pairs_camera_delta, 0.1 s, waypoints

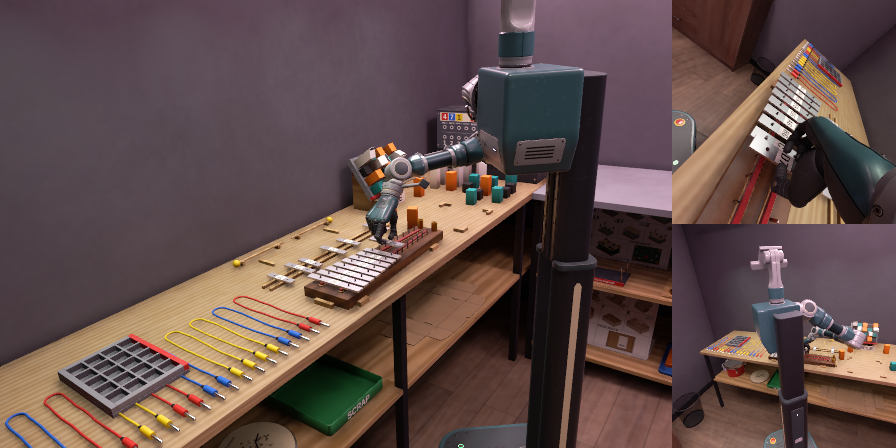R 151 57 1593, 9 94 32, -62 30 -72, 9, tips 18 30 107, 18 62 108, 7 45 63, -10 42 56, -22 41 51. Base. Camera 670, -6 -94 -34

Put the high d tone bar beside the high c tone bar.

position x=+3 y=+7 z=+2 rotation rx=-1.0 ry=-0.4 rz=-1.3 grip=-9 thumb thumb_x=+0 thumb_y=+6 thumb_z=-3 index index_x=+2 index_y=-8 index_z=-4 middle middle_x=+0 middle_y=+0 middle_z=+0 ring ring_x=+0 ring_y=+0 ring_z=+0 little little_x=+1 little_y=-1 little_z=+0 | base forward=+0 left=+0 turn_left=+0.0
